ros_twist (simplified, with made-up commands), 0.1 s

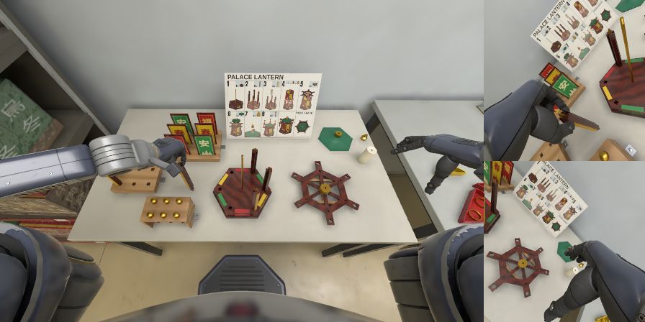R 346 -431 336, 0 1 -100, 97 26 1, 96, tips 15 -12 123, 21 106 124, 4 106 125, -13 107 122, -28 104 102. L 410 192 245, 1 1 -100, -94 33 -1, 7, tips 16 -30 124, 17 -60 126, 7 -45 62, -10 -42 56, -22 -41 51. Base. Head 0 57. Camera 102 0 754, 54 0 -84, 0 -100 0

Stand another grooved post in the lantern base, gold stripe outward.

right_twist: {linear: {x: 0.000, y: 0.000, z: 0.000}, angular: {x: 0.00, y: 0.00, z: 0.00}}
right_gripper: {position: 0.096}
right_thumb: {thumb_x: 0.000, thumb_y: 0.000, thumb_z: 0.000}
right_index: {index_x: 0.000, index_y: 0.000, index_z: 0.000}
right_middle: {middle_x: 0.000, middle_y: 0.000, middle_z: 0.000}
right_ring: {ring_x: 0.000, ring_y: 0.000, ring_z: 0.000}
right_little: {little_x: 0.000, little_y: 0.000, little_z: 0.000}
left_twist: {linear: {x: -0.094, y: -0.219, z: 0.007}, angular: {x: 0.03, y: 0.08, z: -0.27}}
left_gripper: {position: 0.000}
left_thumb: {thumb_x: 0.000, thumb_y: 0.000, thumb_z: 0.000}
left_index: {index_x: 0.000, index_y: 0.000, index_z: 0.000}
left_middle: {middle_x: 0.000, middle_y: 0.000, middle_z: 0.000}
left_ring: {ring_x: 0.000, ring_y: 0.000, ring_z: 0.000}
left_little: {little_x: 0.000, little_y: 0.000, little_z: 0.000}
cmd_vel: {linear: {x: 0.000, y: 0.000}, angular: {z: 0.00}}
head: {pan: 0.00, tilt: 0.00}
